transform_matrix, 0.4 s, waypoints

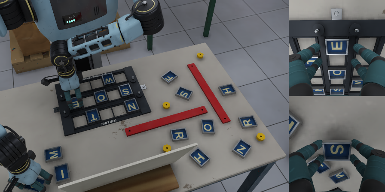R 525 -378 39, 0 0 -100, -73 -68 0, 53, tips 19 -34 131, 19 35 131, -19 35 131, -19 -35 131. L 274 -142 51, 0 0 -100, -97 22 0, 66, tips 19 41 131, 19 -41 131, -19 -41 131, -19 41 131. Base. Camera 993 -259 900, -54 32 -78, 51 86 0
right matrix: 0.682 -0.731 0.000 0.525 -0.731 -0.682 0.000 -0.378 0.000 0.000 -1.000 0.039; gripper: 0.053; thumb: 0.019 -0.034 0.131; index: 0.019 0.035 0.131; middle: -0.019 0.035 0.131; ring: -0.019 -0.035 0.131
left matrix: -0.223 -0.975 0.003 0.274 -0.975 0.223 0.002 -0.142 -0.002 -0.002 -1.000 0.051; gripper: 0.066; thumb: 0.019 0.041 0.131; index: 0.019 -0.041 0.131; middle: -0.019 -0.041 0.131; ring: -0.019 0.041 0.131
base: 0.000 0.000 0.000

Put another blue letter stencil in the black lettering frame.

right matrix: 0.974 -0.227 -0.001 0.462 -0.227 -0.974 0.003 -0.306 -0.002 -0.003 -1.000 0.069; gripper: 0.040; thumb: 0.019 -0.033 0.131; index: 0.019 0.033 0.131; middle: -0.019 0.034 0.131; ring: -0.019 -0.034 0.131
left matrix: -0.210 -0.978 -0.003 0.308 -0.978 0.210 0.006 -0.046 -0.006 0.005 -1.000 0.071; thumb: 0.019 0.040 0.131
